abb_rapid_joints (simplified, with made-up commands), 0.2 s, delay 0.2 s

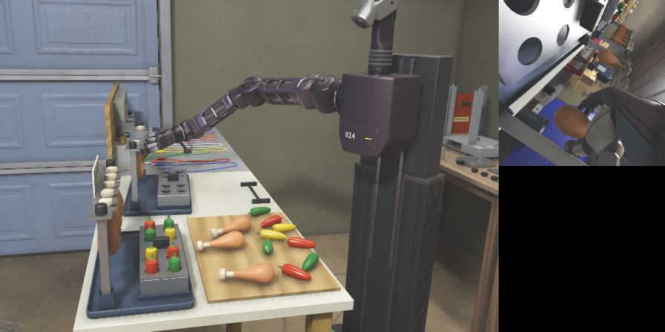R joints 56 91 -103 56 59 41 -36, 408 -701 139, 67 -71 -24, 73 69 -1, 47, tips 12 9 104, 21 69 105, 5 68 105, -8 35 48, -18 35 44. Torso joints 652. Base. Camera 1250 766 535, -65 -71 -27, -74 67 2
MoveAbsJ [56.1,90.5,-102.8,55.8,59.2,41.3,-36.2], v10, fine, tool0;
g_MoveTo 47.5;
Set_thumb [11.6,8.6,104.4];
Set_index [20.6,69.0,105.4];
Set_middle [5.2,68.4,105.3];
Set_ring [-8.1,35.1,48.2];
Set_little [-18.3,34.6,43.5];
Set_torso [651.8];
Set_base [0.0,0.0,0.0];

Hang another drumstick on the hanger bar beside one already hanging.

MoveAbsJ [55.9,93.8,-103.0,62.4,62.7,40.3,-41.3], v150, fine, tool0;
g_MoveTo 48.0;
Set_thumb [12.0,8.6,104.4];
Set_index [19.6,69.0,105.4];
Set_middle [5.2,70.3,105.3];
Set_ring [-8.1,34.2,53.3];
Set_little [-18.0,32.7,48.6];
